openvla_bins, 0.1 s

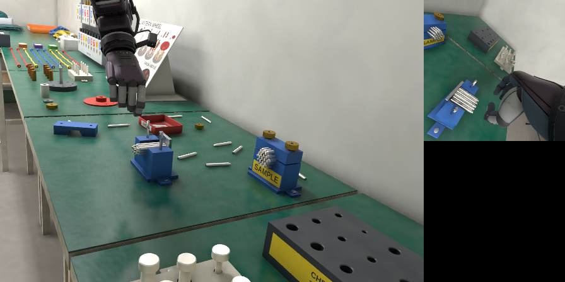R -148 -48 683, -8 94 33, 45 33 -83, 9, tips 15 24 91, 15 55 92, 5 36 62, -9 34 54, -18 32 49. Base. Camera 312, 11 -94 -32

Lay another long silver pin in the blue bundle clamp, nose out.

128 125 127 128 128 128 32 128 128 128 128 128 128 128 128 128 128 128 128 128 128 128 128 128 128
